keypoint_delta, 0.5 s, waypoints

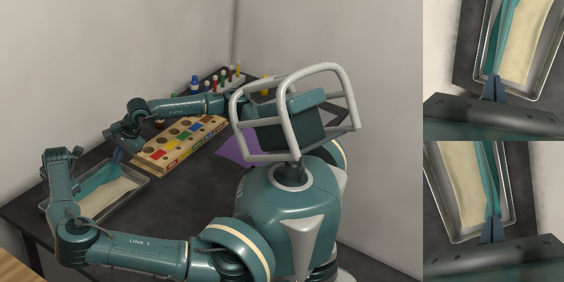R -269 941 1188, -39 92 3, -77 -34 53, 2. L -395 939 1014, -16 92 36, 77 34 -54, 2. Base. Camera 1031, 2 58 81, 100 -4 0

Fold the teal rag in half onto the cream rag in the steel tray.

R519524487496498503503501499 L519523486497499502503502497 B500500500
